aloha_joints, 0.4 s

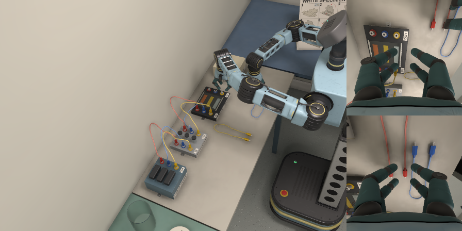R joints 68 34 -81 106 71 -93 -113, 429 -100 60, 0 -4 -100, -100 -6 0, 26, tips 19 -21 131, 19 21 131, -19 21 131, -19 -21 131. L joints 100 2 -112 55 -68 76 -127, 563 -2 135, 0 -5 -100, -100 -7 0, 26, tips 19 21 131, 19 -21 131, -19 -21 131, -19 21 131. Torso joints 683. Base. Camera 1 1263 1615, 38 -51 -77, -88 -45 -13
[1.741, 0.035, -1.952, 0.962, -1.182, 1.330, -2.220, 0.23, 0.019, 0.021, 0.131, 0.019, -0.021, 0.131, -0.019, -0.021, 0.131, -0.019, 0.021, 0.131, 1.188, 0.591, -1.422, 1.842, 1.231, -1.631, -1.975, 0.23, 0.019, -0.021, 0.131, 0.019, 0.021, 0.131, -0.019, 0.021, 0.131, -0.019, -0.021, 0.131, 0.683, 0.000, 0.000, 0.000]

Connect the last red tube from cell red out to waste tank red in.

[1.741, 0.035, -1.952, 0.962, -1.182, 1.330, -2.220, 0.23, 0.019, 0.020, 0.131, 0.019, -0.021, 0.131, -0.019, -0.021, 0.131, -0.019, 0.021, 0.131, 1.162, 0.589, -1.442, 1.828, 1.201, -1.600, -1.976, 0.08, 0.019, -0.014, 0.130, 0.019, 0.012, 0.129, -0.019, 0.012, 0.129, -0.019, -0.012, 0.129, 0.683, 0.000, 0.000, 0.000]
